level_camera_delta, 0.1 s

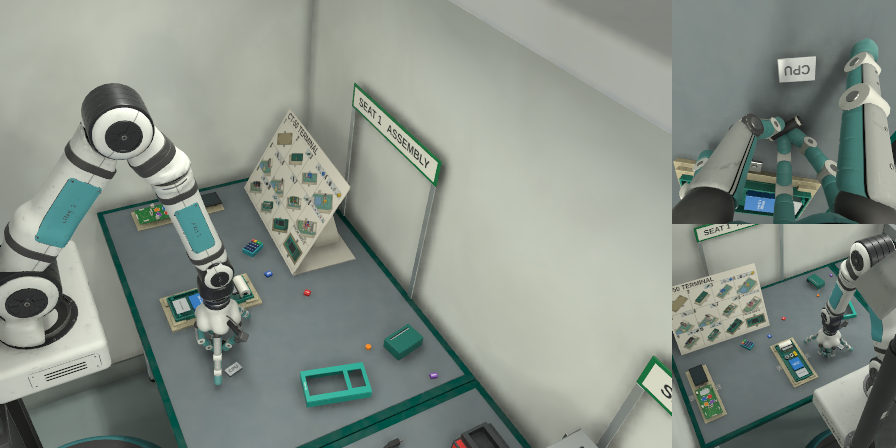R -191 1166 930, 0 100 0, -98 0 21, 9, tips 0 -13 147, 102 -33 138, 7 10 147, -7 10 147, -101 -32 139. Base. Camera 1182, 5 64 77, 100 -7 0

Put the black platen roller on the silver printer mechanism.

R500500500500500500491t500506497i502499499m497496497r503494497l502500501 B500500500
